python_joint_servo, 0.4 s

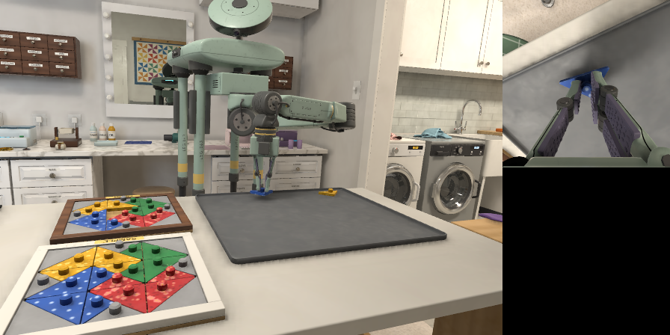R joints -55 94 78 139 78 95 128, 524 -83 49, 0 0 -100, 56 83 0, 13. Torso joints 605. Base. Camera 1373 -589 293, -86 47 -19, 47 88 4
arm.servo_j([-0.953, 1.646, 1.356, 2.429, 1.360, 1.650, 2.239])
arm.gripper.move(0.013)
torso.move(0.605)
base.move(0.000, 0.000, 0.000)

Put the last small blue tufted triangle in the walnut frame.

arm.servo_j([-0.761, 1.748, 1.327, 2.340, 1.276, 1.618, 1.842])
arm.gripper.move(0.000)
